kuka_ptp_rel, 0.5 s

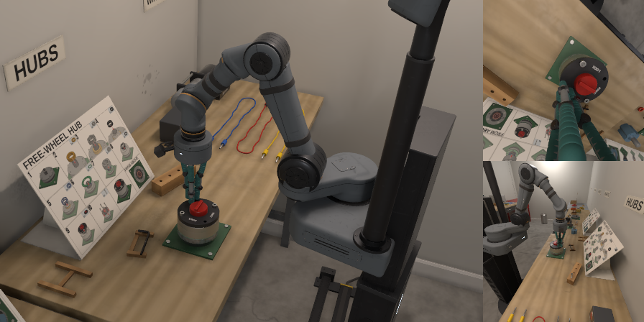R joints -53 43 17 123 -13 47 92, 444 173 110, 0 -1 -100, -100 7 0, 12. Torso joints 778. Base. Camera -206 1168 1013, 38 -75 -55, -87 -49 7

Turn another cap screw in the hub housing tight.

PTP_REL {A1 -3.08, A2 4.09, A3 1.08, A4 -1.74, A5 -0.41, A6 0.74, A7 25.93}
GRIP(0.0)
